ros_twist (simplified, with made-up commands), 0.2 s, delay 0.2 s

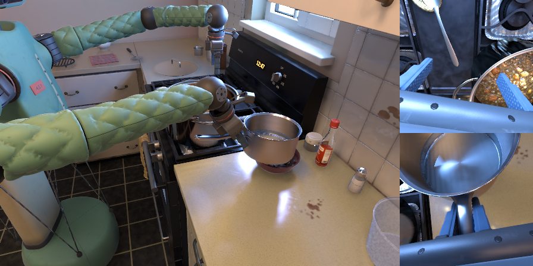R 902 -373 164, 51 12 -85, 29 -96 4, 20. L 868 100 232, 0 0 -100, 0 -100 0, 110. Camera 732 -1010 635, 5 83 -56, 100 -6 0

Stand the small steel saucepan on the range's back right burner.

right_twist: {linear: {x: 0.070, y: 0.065, z: -0.002}, angular: {x: -0.02, y: 0.05, z: 0.70}}
right_gripper: {position: 0.000}
left_twist: {linear: {x: 0.000, y: 0.000, z: 0.000}, angular: {x: 0.00, y: 0.00, z: 0.00}}
left_gripper: {position: 0.110}
